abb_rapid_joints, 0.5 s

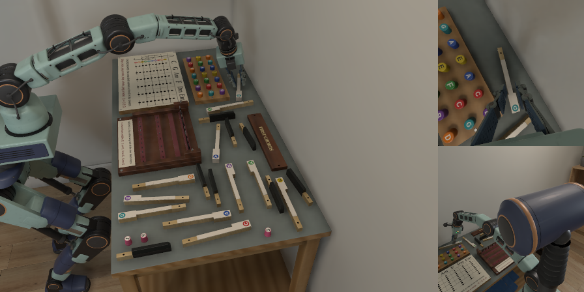R joints -2 65 16 39 -1 58 -70, 794 158 55, 29 26 -92, 94 -26 22, 25. Torso joints 222. Base. Camera 454 -1094 839, 15 74 -66, 98 -21 -1
MoveAbsJ [-1.8,65.3,16.1,38.8,-1.3,57.9,-70.1], vmax, fine, tool0;
g_MoveTo 24.6;
Set_torso [222.1];
Set_base [0.0,0.0,0.0];

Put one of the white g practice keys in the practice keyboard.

MoveAbsJ [-2.7,66.8,15.2,38.9,-2.1,56.4,-69.3], vmax, fine, tool0;
Set_base [-0.1,0.0,0.0];
